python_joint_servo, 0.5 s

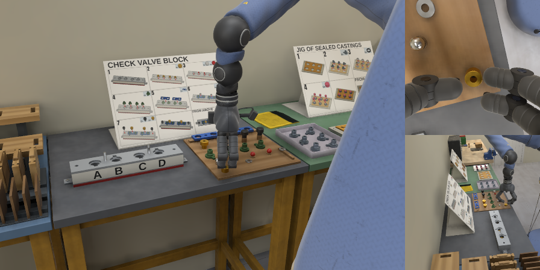R joints 116 32 -121 132 -64 5 48, 555 -129 38, 0 -1 -100, -73 68 -1, 20, tips 0 -22 159, 15 20 160, -15 20 160. Torso joints 639. Camera -52 579 520, 65 -65 -39, -71 -70 0
arm.servo_j([2.023, 0.565, -2.110, 2.309, -1.123, 0.094, 0.845])
arm.gripper.move(0.020)
arm.move_thumb(0.000, -0.022, 0.159)
arm.move_index(0.015, 0.020, 0.160)
arm.move_middle(-0.015, 0.020, 0.160)
torso.move(0.639)

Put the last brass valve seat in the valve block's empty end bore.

arm.servo_j([1.997, 0.559, -2.122, 2.305, -1.112, 0.059, 0.852])
